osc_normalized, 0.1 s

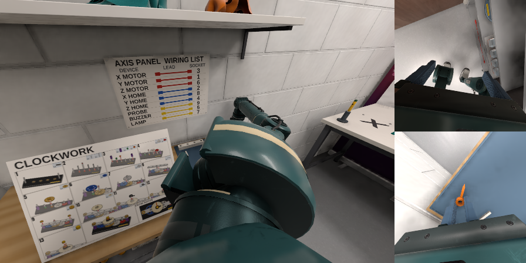R 44 -786 823, 0 0 -100, -7 100 0, 19. L 292 112 665, 10 -6 -99, 13 -99 7, 110. Base. Head -72 34. Camera 56 -84 1312, 25 -79 -57, -95 -31 0

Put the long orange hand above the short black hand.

[0.085, 0.062, 0.039, -0.001, 0.000, 0.098, 0.99, 0.000, 0.000, 0.000, 0.000, 0.000, 0.000, -1.00, 0.000, 0.000, 0.000, 0.000, 0.000]
